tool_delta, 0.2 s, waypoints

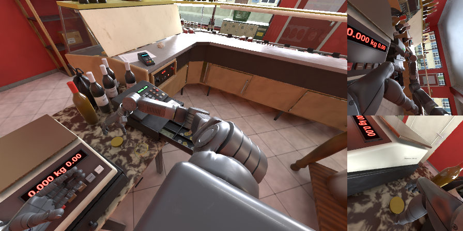R -288 560 408, -6 99 -13, -100 -6 -5, 84, tips 15 -3 125, 21 96 126, 4 97 125, -12 97 121, -28 100 105. L -246 360 88, 83 -29 47, 36 -37 -86, 96, tips 15 12 123, 21 -106 124, 4 -106 125, -13 -107 122, -28 -104 102. Camera 673, 3 71 70, 100 -4 0

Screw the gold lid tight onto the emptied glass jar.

R490518509506489494496t500504500i500498500m500498500r500498500l500496502 L480494543493516485500
